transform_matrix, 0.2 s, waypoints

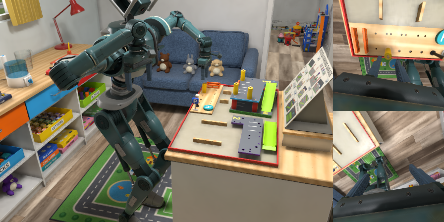R 239 -313 347, 0 -1 -100, -19 -98 1, 110. L 281 388 122, 1 -1 -100, -6 -100 1, 38. Base. Camera 812 -1291 800, -38 80 -46, 91 41 -3
right matrix: 0.981 -0.194 -0.004 0.239 -0.194 -0.981 -0.006 -0.313 -0.003 0.007 -1.000 0.347; gripper: 0.110
left matrix: 0.998 -0.059 0.005 0.281 -0.059 -0.998 -0.012 0.388 0.006 0.012 -1.000 0.122; gripper: 0.038
base: 0.000 0.000 0.000

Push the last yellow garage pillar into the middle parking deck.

right matrix: 0.981 -0.194 -0.004 0.239 -0.194 -0.981 -0.006 -0.312 -0.003 0.007 -1.000 0.347
left matrix: 0.998 -0.059 0.008 0.282 -0.059 -0.998 -0.004 0.389 0.008 0.003 -1.000 0.104
